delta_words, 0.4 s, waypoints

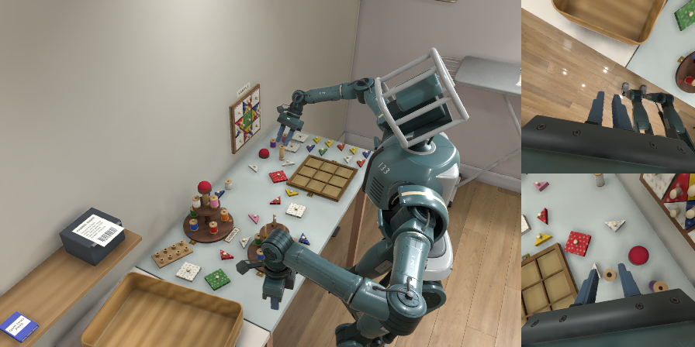R 87 1144 1707, -38 84 -39, -71 0 70, 36. L 33 994 741, 0 100 0, 23 0 97, 15. Base. Camera 1241, 0 61 79, 100 1 0

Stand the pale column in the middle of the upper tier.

R right 1 down 29 away 1 tipaway 0 B500500500
